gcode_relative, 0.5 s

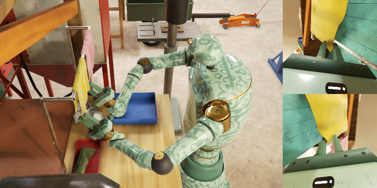R 649 29 361, 65 0 76, -76 0 65, 23. L 647 229 349, 65 -1 76, 76 0 -65, 22. Base. Camera 403 1072 1235, 0 -75 -66, -100 1 0

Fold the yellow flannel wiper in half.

T1 G91 G1 X0.5 Y0.3 Z-0.2 A0.0 B0.0 C0.0 S12.8
T2 G91 G1 X-0.4 Y0.2 Z0.3 A0.0 B0.0 C0.0 S12.0
